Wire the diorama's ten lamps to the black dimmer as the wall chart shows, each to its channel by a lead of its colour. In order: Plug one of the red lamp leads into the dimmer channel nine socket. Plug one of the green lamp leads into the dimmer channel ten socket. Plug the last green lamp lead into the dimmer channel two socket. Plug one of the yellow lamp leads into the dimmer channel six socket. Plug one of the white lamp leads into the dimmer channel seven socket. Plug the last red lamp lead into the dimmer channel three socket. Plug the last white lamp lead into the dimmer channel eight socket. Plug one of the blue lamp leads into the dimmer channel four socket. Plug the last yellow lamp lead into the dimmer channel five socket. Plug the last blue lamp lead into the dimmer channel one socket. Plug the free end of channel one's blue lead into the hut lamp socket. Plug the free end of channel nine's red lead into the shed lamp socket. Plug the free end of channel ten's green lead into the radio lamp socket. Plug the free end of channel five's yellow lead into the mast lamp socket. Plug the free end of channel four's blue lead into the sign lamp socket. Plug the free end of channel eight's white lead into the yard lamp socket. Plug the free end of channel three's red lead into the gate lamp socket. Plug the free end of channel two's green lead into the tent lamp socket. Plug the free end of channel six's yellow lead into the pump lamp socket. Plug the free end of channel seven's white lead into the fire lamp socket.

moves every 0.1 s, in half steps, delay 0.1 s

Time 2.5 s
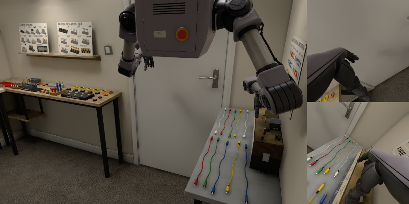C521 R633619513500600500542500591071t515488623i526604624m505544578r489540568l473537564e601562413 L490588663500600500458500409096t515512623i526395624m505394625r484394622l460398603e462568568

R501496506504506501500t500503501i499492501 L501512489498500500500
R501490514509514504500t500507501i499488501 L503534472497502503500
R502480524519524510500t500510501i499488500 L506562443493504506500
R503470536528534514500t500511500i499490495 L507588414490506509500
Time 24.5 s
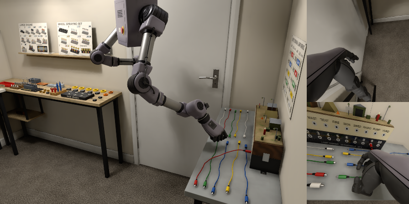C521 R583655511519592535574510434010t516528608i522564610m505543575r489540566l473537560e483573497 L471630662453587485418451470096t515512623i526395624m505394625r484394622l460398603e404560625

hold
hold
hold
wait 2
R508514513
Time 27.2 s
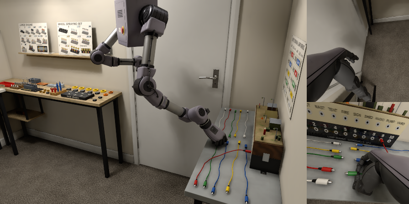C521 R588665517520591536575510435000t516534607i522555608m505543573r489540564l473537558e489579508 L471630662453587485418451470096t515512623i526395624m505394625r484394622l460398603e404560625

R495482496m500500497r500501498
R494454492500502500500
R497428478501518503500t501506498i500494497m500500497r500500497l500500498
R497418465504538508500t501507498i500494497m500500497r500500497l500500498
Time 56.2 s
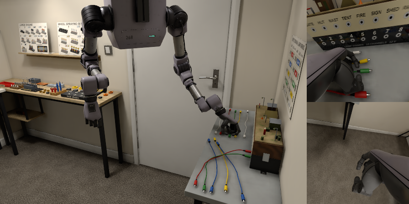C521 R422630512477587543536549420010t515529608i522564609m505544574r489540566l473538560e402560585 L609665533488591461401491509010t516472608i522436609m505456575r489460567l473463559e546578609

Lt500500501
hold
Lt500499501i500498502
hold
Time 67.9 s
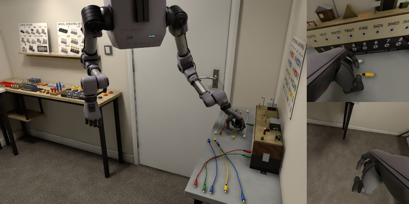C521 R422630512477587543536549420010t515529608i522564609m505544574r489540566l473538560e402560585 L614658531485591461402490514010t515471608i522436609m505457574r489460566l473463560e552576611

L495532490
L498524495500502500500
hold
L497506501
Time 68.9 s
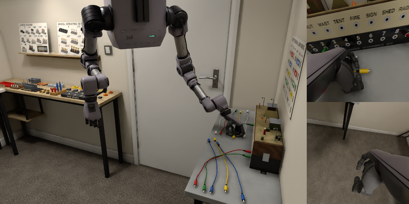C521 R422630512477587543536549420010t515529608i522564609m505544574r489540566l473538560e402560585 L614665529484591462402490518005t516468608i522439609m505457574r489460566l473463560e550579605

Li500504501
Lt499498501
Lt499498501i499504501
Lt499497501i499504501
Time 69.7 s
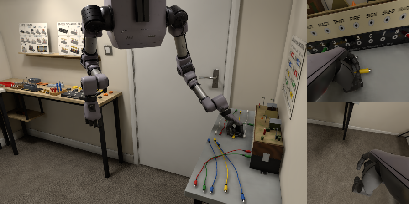C521 R422630512477587543536549420010t515529608i522564609m505544574r489540566l473538560e402560585 L614665528484591462402490518000t516465608i521447610m505457574r489460566l473463560e551579605

Lt501493496i500506495m500500497r500500497
Lt500492497m500500497r500500497l500500497
Li500507497m500500497r500500497
Lm500500497r500500497l500500498
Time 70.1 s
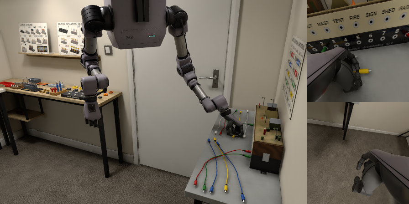C521 R422630512477587543536549420010t515529608i522564609m505544574r489540566l473538560e402560585 L613665528484591462402490518000t515463606i521447608m505457571r489460563l473463557e550579605

L496504505m500500497r500500497l500500498
L497482507
L499456508501496503500t502493498i500508496m500500497r500499497l500500498
L500438504503480503500t502494498i500507496m500500497l500499498
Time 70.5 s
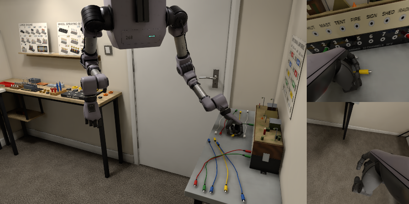C521 R422630512477587543536549420010t515529608i522564609m505544574r489540566l473538560e402560585 L613663529483591463402489518000t515463607i521448609m505457568r489460559l473463555e551579606

L494436498504460506500t502495499i500506497m500500497r500499498l500499498
L485458490505446508500t502494498i500507496m500499497r500499498l500499498
L480482484507440511500t502492497i499508495r500499499
L477492481507436511500i499509495r500499499l500499499
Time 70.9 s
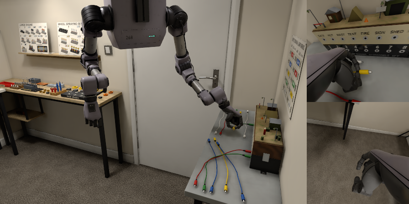C521 R422630512477587543536549420010t515529608i522564609m505544574r489540566l473538560e402560585 L612652529491592461402484486000t515463607i521448609m505456564r488458556l473461552e549577610

L477494481508436512500r500499500
L478494479508434512500t502492497l500499499
L479494477508434512500
L476496478508434512500
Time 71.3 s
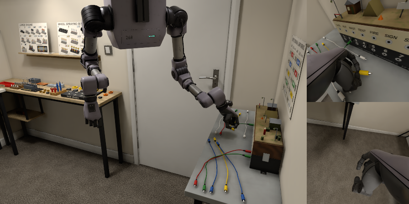C521 R422630512477587543536549420010t515529608i522564609m505544574r489540566l473538560e403560585 L607650525501593464421478442000t514462608i521449609m505455563r488457556l472460551e541584596

L478496479508436512500
L478494479508434512500
L481496478508434512500
L489502477507438509500
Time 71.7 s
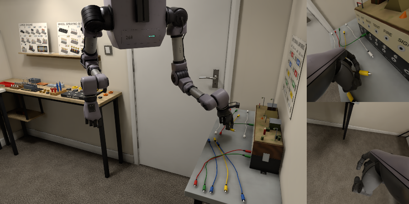C521 R422630512477587543536549420010t515529608i522564609m505544574r489540566l473538560e403560586 L603649521509595471459477412000t514462608i521449609m505455563r488457556l472460551e540587579

L500508477505442508500
L514516480504452506500
L525520484503464503500
L517514489501482503500
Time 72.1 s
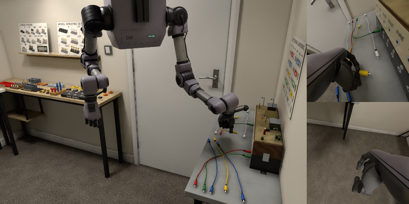C521 R422630512477587543536549420010t515529608i522564609m505544574r489540566l473538560e402560585 L605653516514597480500479402000t514462608i521449609m505455563r488457556l472460551e548585562

L506504496500494500500
Li499507496
Lt503495498i500505497
Lt503496499i500504498
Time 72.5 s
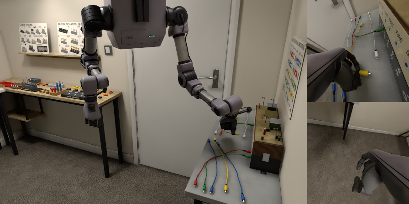C521 R422630512477587543536549420010t515529608i522564609m505544574r489540566l473538560e402560585 L606653516515597480503479402000t514462608i521449609m505455563r488457556l472460551e549585561

Lt502496499m500500501l500500501
Lr500500501
hold
hold
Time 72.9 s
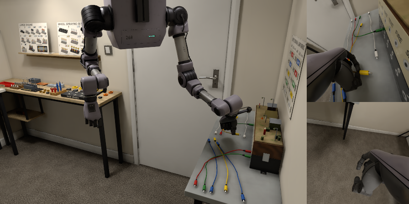C521 R422630512477587543536549420010t515529608i522564609m505544574r489540566l473538560e402560585 L606653516515597480503479402000t514463608i521449610m505455564r488457557l472460552e549585561

hold
hold
L519508490502492501500
L537514482503484499500
L547512477503486499500t502495498i500505497
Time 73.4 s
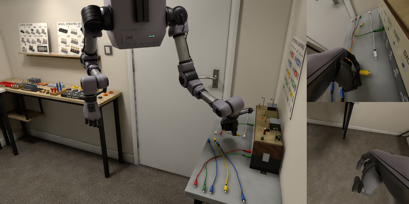C521 R422630512477587543536549420010t515529608i522564609m505544574r489540566l473538560e402560585 L610655514516597482508480402000t514463608i521449610m505455564r488457557l472460552e552583556

L541512481t502494497i499506496
L533506485t502493497i499507496m500500499r500500499
L524502488t502492496i499508495
L514500492t502493497i499507496l500500499
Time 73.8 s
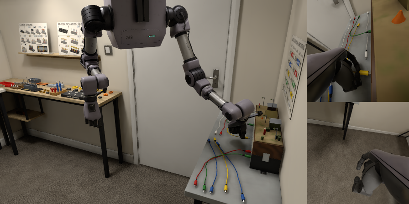C521 R422630512477587543536549420010t515529608i522564609m505544574r489540566l473538560e402560585 L617656511517597483511481402000t514462608i521449610m505455563r488457556l472460552e559579549

L510500495t502496498i499504497
L510500495
L510498495m500500501r500500501l500500501
L509496493
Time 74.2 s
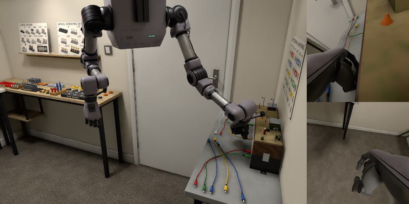C521 R422630512477587543536549420010t515529608i522564609m505544574r489540566l473538560e402560585 L619656510516597483511481402000t514462608i521448610m505455563r488457556l472460551e560578547

L511496493t502495498i499506497
Lt502494497
Lt503493497i500508495m500500499r500500499l500500499
Lt503493497i499509495
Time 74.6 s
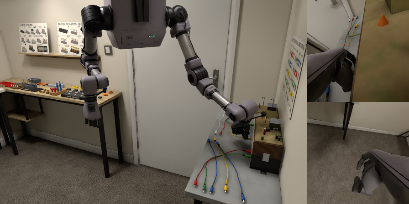C521 R422630512477587543536549420010t515529608i522564609m505544574r489540566l473538560e402560585 L620656509516597483511481402000t513462608i521448610m505455563r488457557l472460551e561578546

Lt503492496i499510494
Lt503491495i499511493
L511496493
L514496490
L518496487t504491496
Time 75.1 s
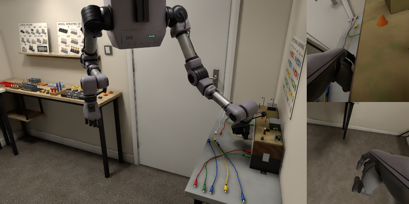C521 R422630512477587543536549420010t515529608i522564609m505544574r489540566l473538560e402560585 L620657509516597483511482402000t513461608i521448610m505455563r488457556l472460551e561577545

L518494487
L519490488
L520488486
L520488486
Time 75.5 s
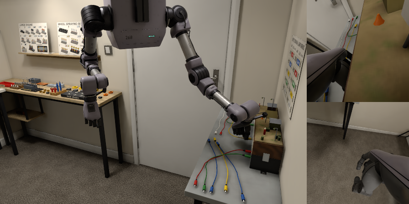C521 R421630512477587544536549420010t515529608i522564609m505544574r489540566l473538560e402560585 L621657509516597484511482402000t512459608i521447611m505455563r488457556l472460551e562576543

L520488486
L522488487
L517488489
hold
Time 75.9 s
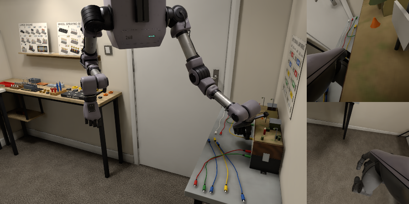C521 R421630512477587544536549420010t515529608i522564609m505544574r489540566l473538560e402560585 L622656508516597484511482402000t512459608i521447611m505455563r488457556l472460551e563576543

hold
hold
L506496496t504496500i499509497m500500501l500500501
L496496500500500500500t501515514i501489512m500501505r500501504l500501504
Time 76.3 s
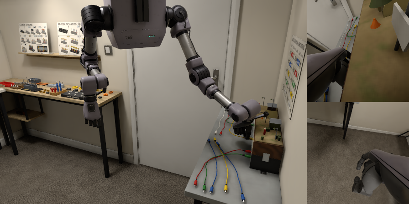C521 R422630512477587544536549420010t515529608i522564609m505544574r489540566l473538560e402560585 L622656508516597483511481402000t513460608i521447611m505455563r488457556l472460551e562576544

L485478507502502501500t498537518i503459516m500499507r500501505l500501504
L471456515500508500500t500549511i504450510m500499507r500503507l501502506
L446440531499524502500t503535501m500500506r500502507l500501505
L431436541501540503500t503519497i501486497m500501504l500501504
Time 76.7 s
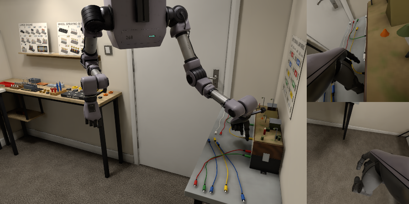C521 R422630512477587543536549420010t515529608i522564609m505544574r489540566l473538560e402560585 L617649510516597483507481402057t512501625i525402627m505455571r489460563l473462557e559579549

L450458541502552501500
L482484536500560500500
L508500531500564500500t501500500
L517508528502564501500
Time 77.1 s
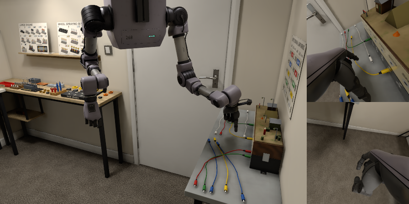C521 R422630512477587544536549420010t515529608i522564609m505544574r489540566l473538560e402560585 L609642519505597478462482409071t515512623i526396625m505456574r489460566l473463560e548586571

L522512526502566501500
L522512526500564500500
L522512527500566500500
L521512525499564502500
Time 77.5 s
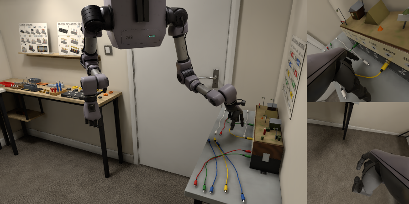C521 R422630512477587544536549420010t515529608i522564609m505544574r489540566l473538560e402560585 L614645524494598479424482438071t515512623i526396625m505456574r489460566l473463560e550585585

L521512523499562502500
L519510522500558500500
L516510519500548500500
L510506512497534501500
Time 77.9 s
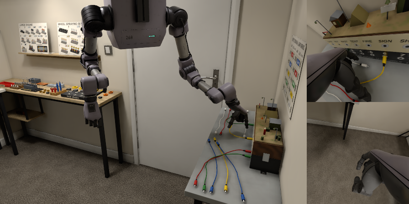C521 R422630512477587544536549420010t515529608i522564609m505544574r489540566l473538560e402560585 L618647529485598485405482475071t515512623i526396625m505456574r489460566l473463560e555581598

L506502507497518501500
hold
hold
hold
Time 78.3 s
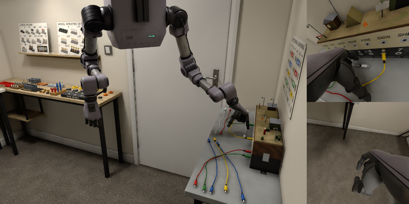C521 R422630512477587543536549420010t515529608i522564609m505544574r489540566l473538560e402560585 L618647530484597485403481483071t515512623i526396625m505456574r489460566l473463560e557579600

hold
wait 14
L499526491501500498500
L497550484
L495556485
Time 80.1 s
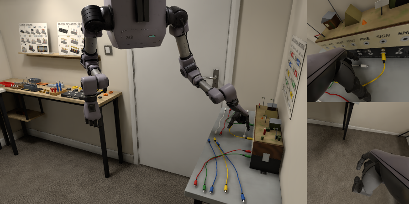C521 R422630512477587543536549420010t515529608i522564609m505544574r489540566l473538560e402560585 L618653528484598485403482483071t515512623i526396625m505456574r489460566l473463560e554581596

L496544494
L485524507
L468508518
L462502522
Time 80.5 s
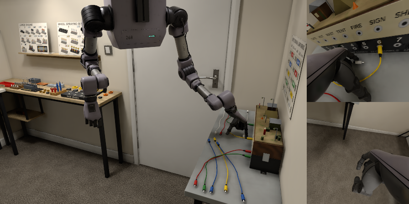C521 R422630512477587543536549420010t515529608i522564609m505544574r489540566l473538560e402560585 L616659529484598485403482483071t515512623i526396625m505456574r489460566l473463560e552582594

L467500520
L481500510
hold
L500500500
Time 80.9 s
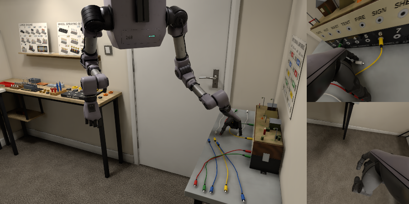C521 R422630512477587543536549420010t515529608i522564609m505544574r489540566l473538560e402560585 L610659532485598485403482483071t515512623i526396625m505456574r489460566l473463560e547582599

hold
hold
hold
hold
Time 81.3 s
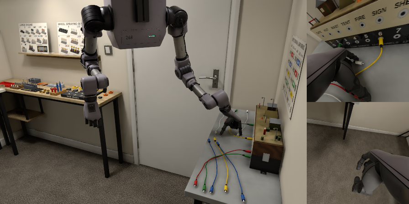C521 R422630512477587543536549420010t515529608i522564609m505544574r489540566l473538560e402560585 L610659532485598485403482483071t515512623i526396625m505456574r489460566l473463560e547582599

hold
hold
L513482505496504499500t500493502i500503501
L529470513489510496500t500490502i500506501
L550478532476522491500t499487501i499509500
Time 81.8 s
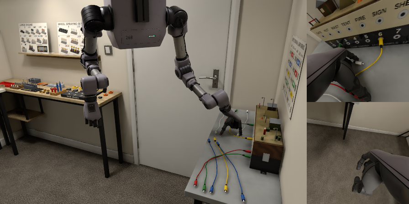C521 R422630511477587543536549420010t515529608i522564609m505544574r489540566l473538560e402560585 L612656532485597483403483485066t515508624i526398626m505456574r489460566l473463560e550580603

L560496546464532489500t500489498i499510500
L552502545467528490500t500491494i499509496
L537502533475520493500t500492490i499510492
L520502516484512496500t500491487i499509488
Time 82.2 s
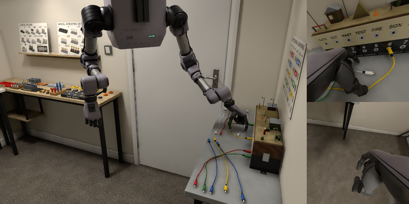C521 R422630512478587544536549420010t515529608i522564609m505544574r489540566l473538560e402560585 L623655540487593466401489507044t515493621i524412624m505456574r489460566l473463560e560570617

Lt500491490i499509488
Lt500490494i499509492
Lt500490497i499509496
Lt500493499i499510499
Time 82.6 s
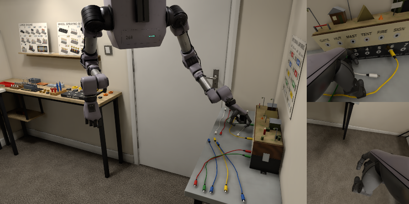C521 R422630512477587543536549420010t515529608i522564609m505544574r489540566l473538560e402560585 L625655541486591462401490512028t515483609i524424611m505456574r489460566l473463560e561569618

Li499505500
Li500505500
Li500503500
Lt500499500i500503500
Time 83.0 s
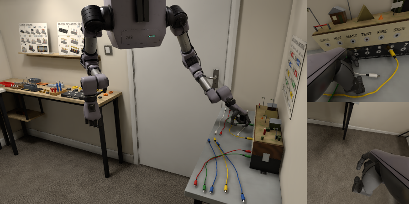C521 R422630512477587543536549420010t515529608i522564609m505544574r489540566l473538560e402560585 L625655541487591462401490511016t515476609i523433610m505456574r489460566l473463560e561569618

Lt500497500
Lt500500499
Lt500497499i500504499m500500499r500500499l500500499
Lt500499500i500500501m500500501r500499500l500499500
Lt500499500i500501500
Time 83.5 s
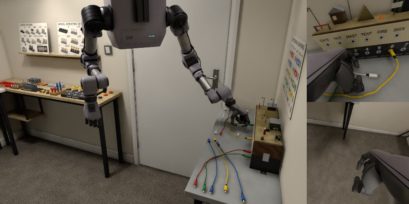C521 R422630512477587543536549420010t515529608i522564609m505544574r489540566l473538560e402560585 L625655541487591462401490511012t516474608i522437609m505456574r489460566l473463559e561569618

Lt500499500i500498500l500500501
L495512490500506500500t500499500
L491526478500516500500r500501500
L488536470498520499500
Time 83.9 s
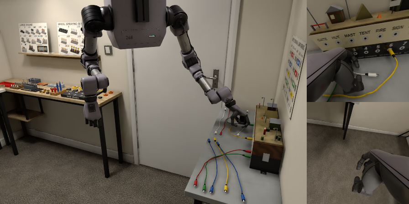C521 R422630512477587543536549420010t515529608i522564609m505544574r489540566l473538560e402560585 L623658539484591462402490517011t516472608i522436609m505456575r489460566l473462560e560571615

L489538472499520497500
L492534482501512498500
L496526492500504500500
L500516500
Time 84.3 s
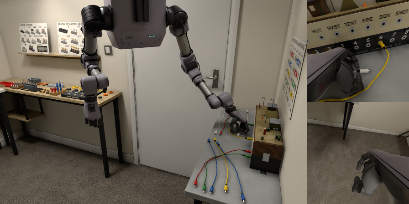C521 R422630512477587543536549420010t515529608i522564609m505544574r489540566l473538560e403560585 L622664535482591464404491526011t516472608i522436609m505456575r489460566l473462560e558575609

hold
L499504502502500501500i500499501
Ll500500499
hold
